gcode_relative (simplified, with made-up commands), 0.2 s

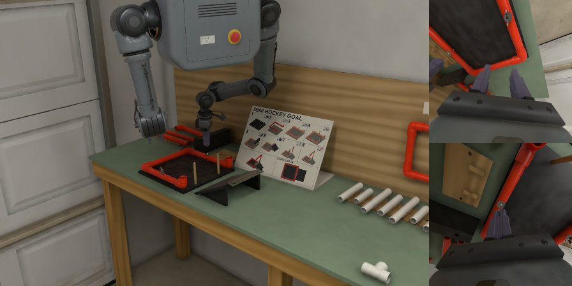R 444 -188 107, 0 0 -100, -81 59 0, 2. L 434 64 179, 23 -21 -95, 36 92 -12, 44. Base. Camera -1390 665 873, 84 -41 -36, -45 -89 -4

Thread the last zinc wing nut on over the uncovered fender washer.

T1 G91 G1 X0.0 Y0.0 Z0.0 A0.0 B0.0 C0.0 S0.0
T2 G91 G1 X-17.6 Y3.5 Z-8.7 A2.6 B5.9 C11.9 S43.7
